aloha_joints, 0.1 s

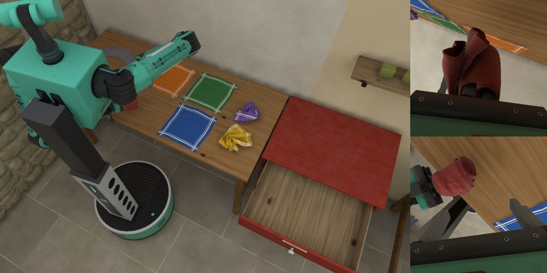R joints 82 21 -125 99 -87 47 -155, 434 -44 1011, -24 18 -95, 72 -63 -30, 108. L joints -28 -3 -11 92 104 -22 73, 396 45 912, 81 -53 -25, 48 85 -21, 8. Torso joints 938. Base. Camera -537 -849 2385, 48 20 -85, 34 -94 -4
[-0.481, -0.058, -0.186, 1.609, 1.811, -0.390, 1.273, 0.07, 1.424, 0.362, -2.184, 1.735, -1.515, 0.814, -2.706, 0.99, 0.938, 0.000, 0.000, 0.000]

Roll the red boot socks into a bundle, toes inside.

[-0.475, -0.087, -0.157, 1.587, 1.801, -0.430, 1.103, 0.08, 1.434, 0.347, -2.194, 1.745, -1.547, 0.829, -2.766, 0.99, 0.938, 0.000, 0.000, 0.000]
